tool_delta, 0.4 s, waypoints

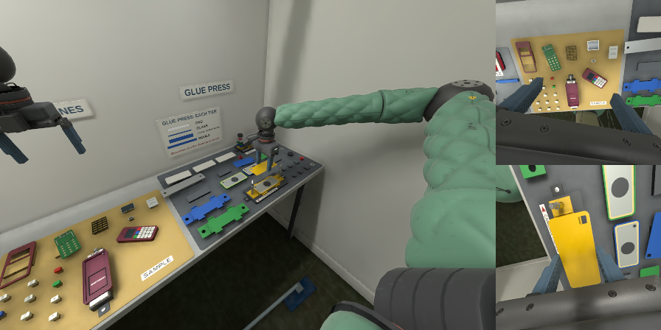R 71 425 589, 0 100 0, -63 0 78, 55. L -511 229 367, 0 100 0, 92 0 38, 110. Base. Camera 551, 0 58 81, 100 0 0

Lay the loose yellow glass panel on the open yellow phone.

R491480508501500500497 B499500500
